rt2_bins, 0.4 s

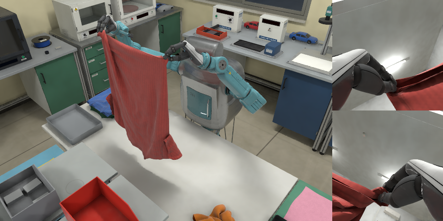R 621 -220 741, 89 42 -17, 16 7 99, 0, tips 16 39 125, 21 52 126, 4 46 125. L 621 208 739, 87 -46 -17, -16 8 -98, 0, tips 14 -40 125, 21 -45 124, 5 -51 125. Base. Camera 1292 887 1204, -55 -58 -60, -70 72 -4

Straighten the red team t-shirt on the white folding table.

0 128 128 128 128 128 128 255 128 128 128 128 128 128 128 128 128 128 128 128 128 128 128 255 128 128 128 128 128 128 128 128 128 128 128 128
